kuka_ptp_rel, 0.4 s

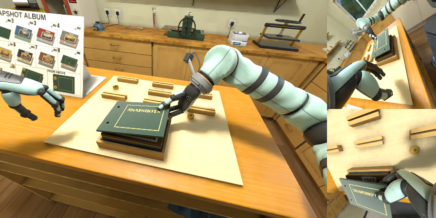R joints 87 64 -45 100 -83 93 -76, 515 -65 97, -25 96 -14, 2 -14 -99, 0, tips 12 32 104, 19 44 105, 5 43 105. L joints 85 81 -38 101 147 -95 -1, 527 223 101, 0 0 -100, -25 97 0, 36, tips 13 -15 104, 20 -63 105, 6 -64 105. Torso joints 111. Base. Head -10 23. Camera 254 -16 336, 73 -16 -66, -17 -98 6

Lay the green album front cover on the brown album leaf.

R: PTP_REL {A1 -0.86, A2 -0.09, A3 -0.20, A4 0.27, A5 -0.21, A6 -0.73, A7 -0.19}
L: GRIP(35.5)
